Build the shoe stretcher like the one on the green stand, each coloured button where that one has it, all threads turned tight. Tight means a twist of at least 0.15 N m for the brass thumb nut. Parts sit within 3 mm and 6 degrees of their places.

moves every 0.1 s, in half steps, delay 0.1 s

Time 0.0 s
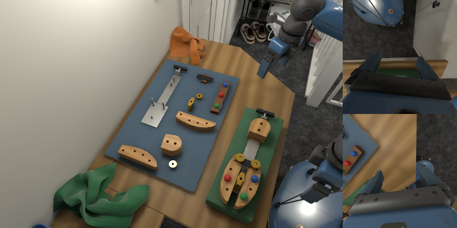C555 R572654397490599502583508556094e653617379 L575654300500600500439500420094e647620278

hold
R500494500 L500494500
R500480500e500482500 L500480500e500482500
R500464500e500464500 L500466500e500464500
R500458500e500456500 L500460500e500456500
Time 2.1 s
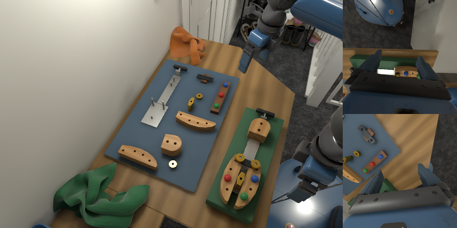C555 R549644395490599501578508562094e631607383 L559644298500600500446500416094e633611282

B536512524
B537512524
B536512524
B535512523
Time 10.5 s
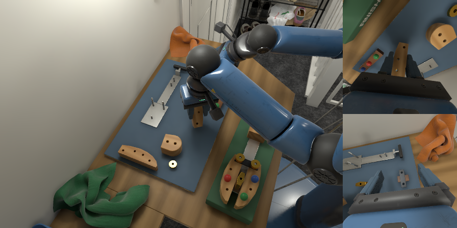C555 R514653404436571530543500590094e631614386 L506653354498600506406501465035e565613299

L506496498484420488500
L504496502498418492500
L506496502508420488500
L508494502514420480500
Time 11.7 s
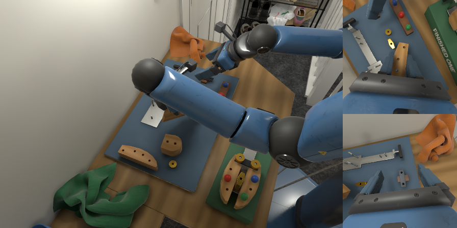C555 R514653404436571530543500590094e631614386 L493649360539586533556506418035e538603306

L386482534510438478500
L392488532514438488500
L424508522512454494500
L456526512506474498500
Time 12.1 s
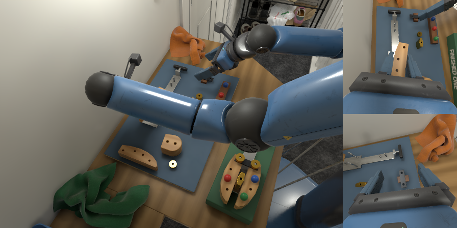C555 R514653404436571530543500590094e631614386 L469646368533576556587499451035e524594307

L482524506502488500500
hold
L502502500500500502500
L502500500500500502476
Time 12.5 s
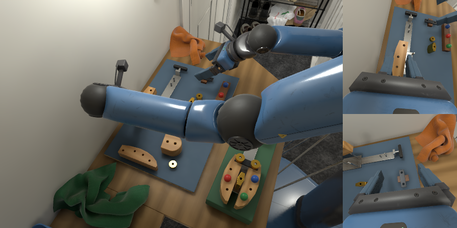C555 R514653404436571530543500590094e631614386 L465650369529574560591499458025e523593307

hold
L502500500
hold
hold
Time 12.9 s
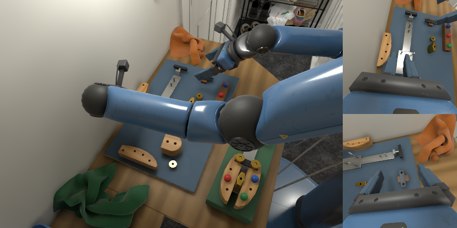C555 R514653404436571530543500590094e631614386 L465650369528575560591500458008e523594307

L496500508504482498512
L492502516506464498500
L492504522508452498500
L490502524510444500500
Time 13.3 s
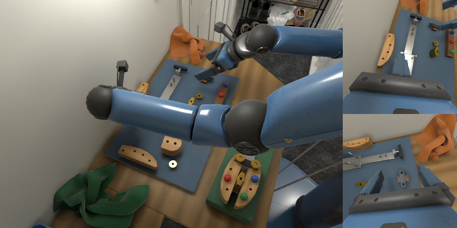C555 R514653404436571530543500590094e631614386 L464650371517573567597500475000e530599305

L490504524510442500500
L488504524510442500500
L486504522512442502500
L486506520510442504500
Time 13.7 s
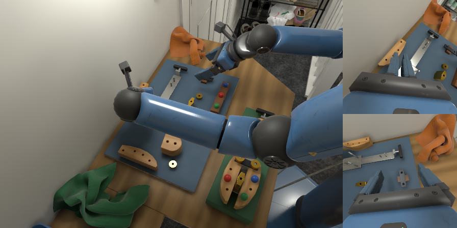C555 R514653404436571530543500590094e631614386 L461651376486567573598500519013e545607302

L488506518508446504500
L488508514508456504500
L488516512506474504500
L488522508502490502500
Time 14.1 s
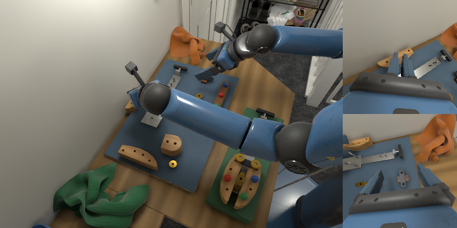C555 R514653404436571530543500590094e631614386 L459653380459562567585500553013e552609302

L490518504
hold
hold
L502498498
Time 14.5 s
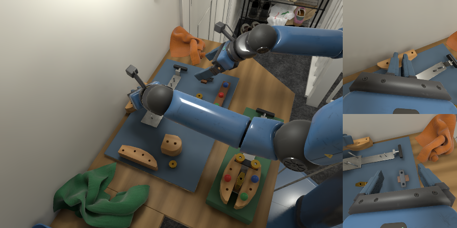C555 R514653404436571530543500590094e631614386 L457656381457561566584500555013e551609303

hold
L502506500
L500514502500498500500
L500516502
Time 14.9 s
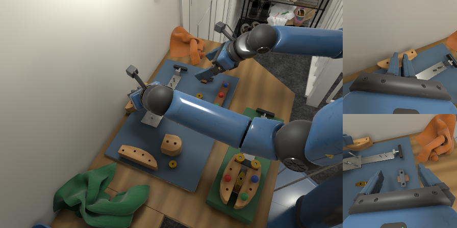C555 R514653404436571530543500590094e631614386 L457657381457561566584500555013e551609303

L500512502
L500508500
hold
hold
